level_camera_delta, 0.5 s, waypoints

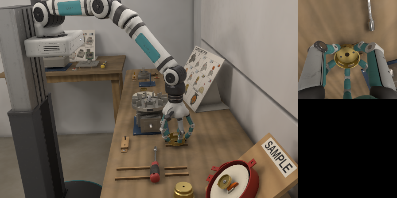R 88 567 1132, 0 100 0, -25 0 97, 67, tips 0 -43 146, 39 -13 147, 24 33 147, -24 34 147, -40 -13 147. Base. Camera 1446, -1 34 94, 100 4 0

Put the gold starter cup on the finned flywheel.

R500489500500501500482t500523491i464512482m478471483r522470483l536513483 B500500500
